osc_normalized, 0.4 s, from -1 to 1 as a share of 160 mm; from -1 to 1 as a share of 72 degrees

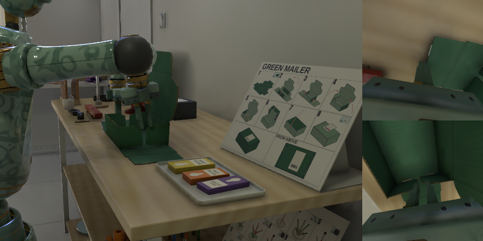R 497 -115 77, 16 0 -99, 99 0 16, 17. L 500 277 26, -1 -1 -100, -2 -100 1, 0. Base. Camera 151 -1298 332, 36 91 -19, 93 -36 0

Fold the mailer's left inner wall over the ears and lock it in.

[0.000, 0.000, 0.000, 0.000, 0.000, 0.000, 0.64, -0.002, -0.087, 0.164, -0.062, 0.003, 0.001, 1.00, 0.000, 0.000, 0.000]
